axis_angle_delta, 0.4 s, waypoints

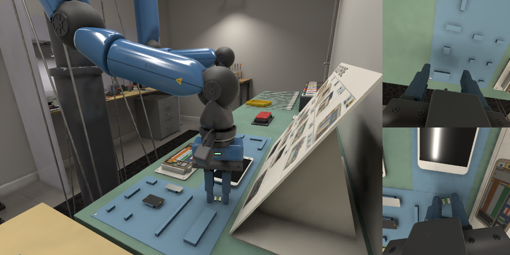R 519 -147 12, 0 0 -100, 95 32 0, 22. L 380 236 67, 0 0 -100, 0 -100 0, 59. Base. Camera 666 -489 282, -49 82 -30, 86 50 -4

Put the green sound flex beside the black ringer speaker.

right position: -0.1 0.1 0.0; rotation: 0.00 -0.03 1.00 0.5; gripper: 1.0
left position: -0.1 0.0 0.0
base: 0.0 0.0 0.0
